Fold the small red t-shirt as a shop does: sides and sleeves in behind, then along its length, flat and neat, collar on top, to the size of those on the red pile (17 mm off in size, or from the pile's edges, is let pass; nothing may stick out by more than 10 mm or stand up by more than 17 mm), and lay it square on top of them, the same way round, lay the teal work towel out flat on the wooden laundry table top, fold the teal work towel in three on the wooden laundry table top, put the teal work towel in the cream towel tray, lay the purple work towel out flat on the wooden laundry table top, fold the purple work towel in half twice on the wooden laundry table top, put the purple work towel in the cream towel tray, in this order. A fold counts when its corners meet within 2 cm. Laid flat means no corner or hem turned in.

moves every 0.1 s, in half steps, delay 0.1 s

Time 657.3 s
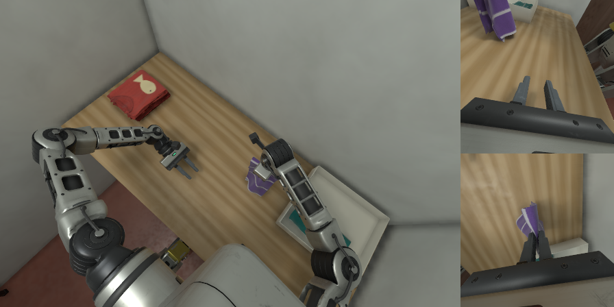C569 R542678303510599512563485576008e568634232 L476710303567550445437500423030e393637301

R517498516502500496500
R509500509
R503500504
hold
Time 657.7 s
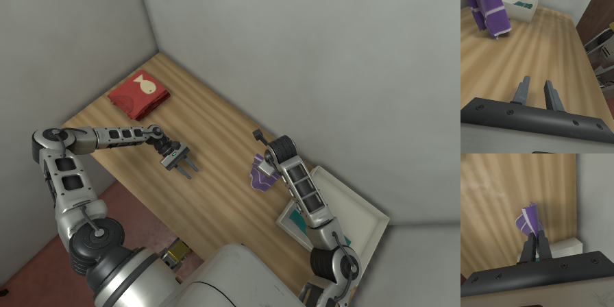C569 R545677306511599513563483576008e567633233 L476710303567550445437500423030e393637301

hold
hold
hold
hold
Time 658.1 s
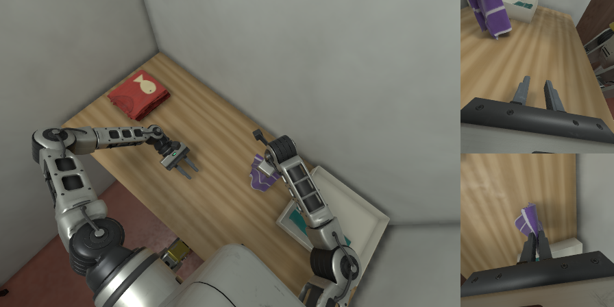C569 R545677306511599513563483576008e567633233 L476710303567550445437500423030e393637301

hold
hold
hold
hold
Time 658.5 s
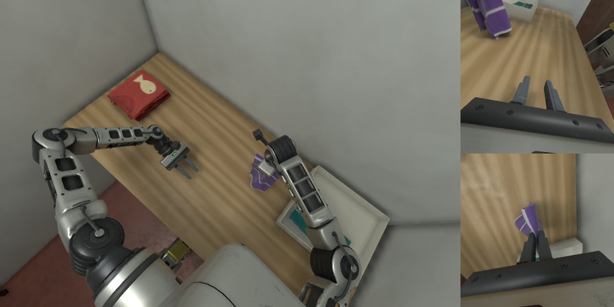C569 R545677306511599513563483576008e567633233 L476710303567550445437500423030e393637301

hold
hold
R502494496499506502500
R503490495499512502500
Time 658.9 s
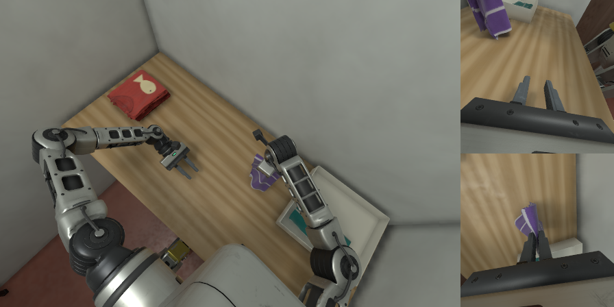C569 R545677306511599513563483576008e567633233 L476710303567550445437500423030e393637301

R506486492499516502500
R507484490498518504500
R507482490500520504500
R510484489498522504500
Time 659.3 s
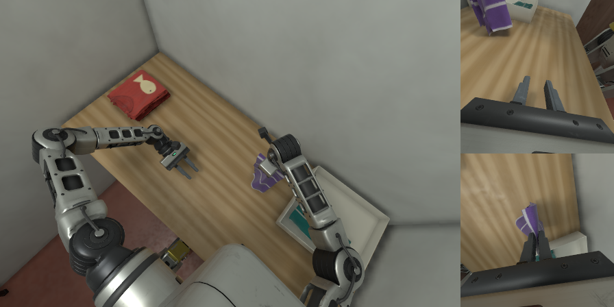C569 R546674304510599510572486567008e568632233 L476710303567550445437500423030e393637301

R511488488498522504500
R511492488498524504500
R510494485498526504500
R514496482498528504500
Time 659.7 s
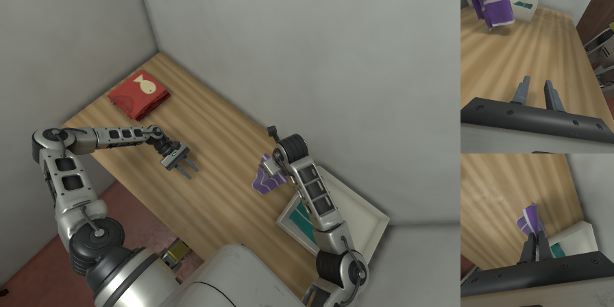C569 R548672301509599508584488554008e570631231 L476710303567550445437500423030e393637301

R515498481498530504500
R515498481500532504500
R517498480500532504500
R518498478498532504500e520490483
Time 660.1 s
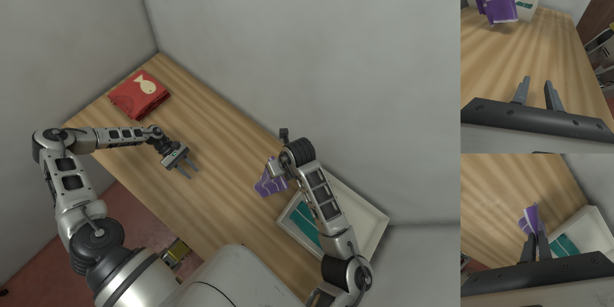C569 R551671297507600505594491533007e573632229 L476710303567550445437500423030e393637301

R518498478498534504500e521486482
R518498478499534502500e519490481
R519498476498534504500e520490479 L500500500
R519500476498534504500e522492475
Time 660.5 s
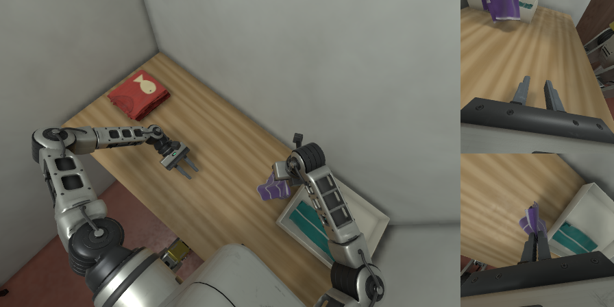C569 R555670292506600503599494508004e577630225 L476709303567550445437500423030e393636301

R519500476500532504500
R518498478500532504500
R518498478498532504500
R518500478499532502490
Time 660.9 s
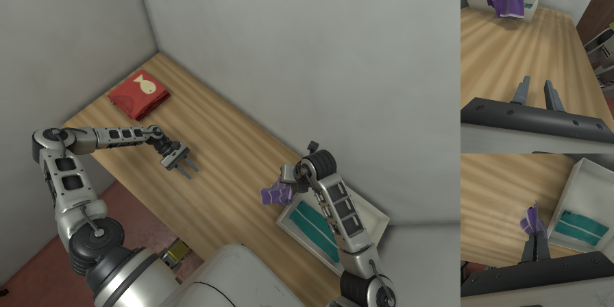C569 R560670287503600501599497483004e581629220 L476710303567550445437500423030e393637301

R518502478499530502500e517496475
R518502478499530502500e518482478
R517502480499528502500 Le498502499
R517500480499526502500
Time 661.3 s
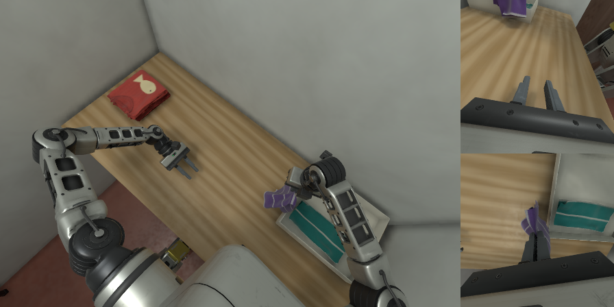C569 R563671283502600500593498464004e585628216 L476710303567550445437500423030e393637301

R516498482502524501500
R516502483502522501500
R514500487499520502500
R512500486499520502500
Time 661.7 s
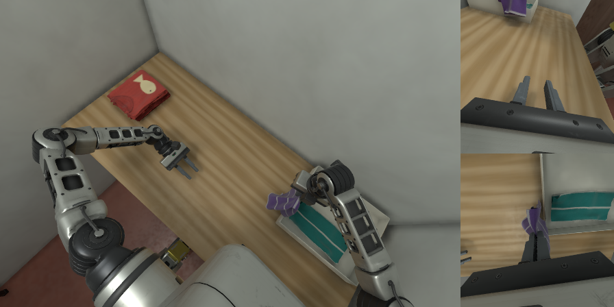C569 R567671278501600501584499446004e588628211 L476710303567550445437500423030e393637301

R512502486500518500500
R510502489500514500500
R505500496
hold
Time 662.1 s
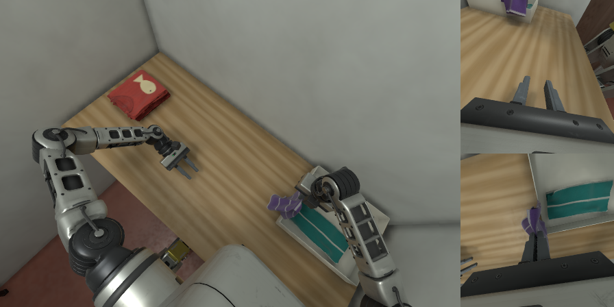C569 R569671276500600500577500436004e590628208 L476710303567550445437500423030e393637301

hold
hold
hold
hold
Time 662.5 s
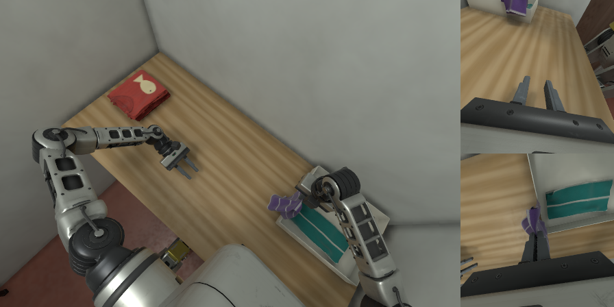C569 R569671276500600500577500436004e590628208 L476710303567550445437500423030e393637301

R500500500500502500500
hold
hold
hold
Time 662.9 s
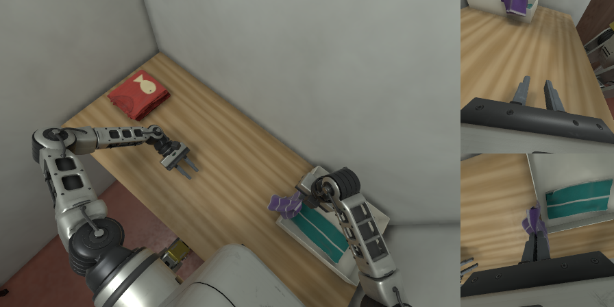C569 R569671276501600500577500436004e590628208 L476710303567550445437500423030e393637301

hold
hold
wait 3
R494500503
R488500510
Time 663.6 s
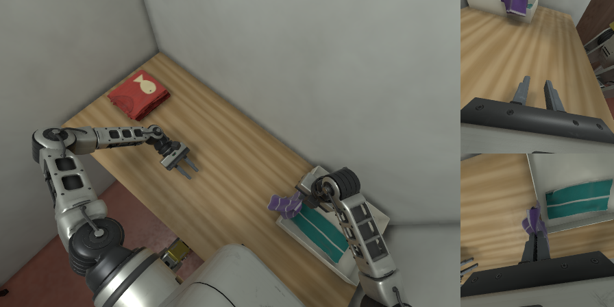C569 R569671276500600500577500436004e590628208 L476710303567550445437500423030e393637301

R485500512
R484500514
R487504511
R490508511
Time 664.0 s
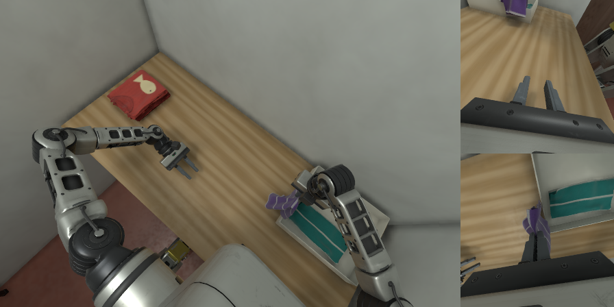C569 R566671278500600500577500436004e588628211 L476710303567550445437500423030e393637301

R492518507502500501500
R493526505
R493532505500500500500
R490532506
